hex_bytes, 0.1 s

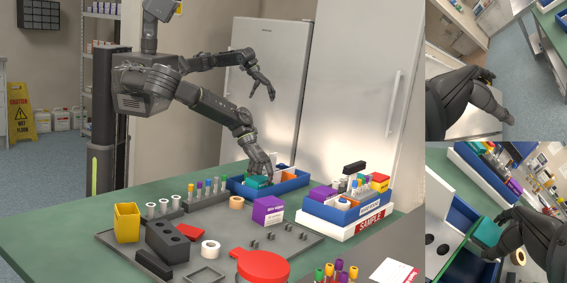R 194 484 1358, 1 100 1, 71 0 -70, 64, tips 13 1 105, 20 78 106, 5 77 106, -8 33 52, -18 33 48. L 251 323 1995, 0 100 0, -95 0 30, 81, tips 13 10 103, 18 -89 104, 3 -90 105, -11 -90 102, -24 -88 86. Base. Camera 552, 2 27 96, 100 -9 0

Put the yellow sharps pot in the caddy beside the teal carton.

7EB7FF7658027FE7E324380080080080080080080080080080080080080B7F580F800800800800800800000800800800800800800800800800800800800800800800800800800
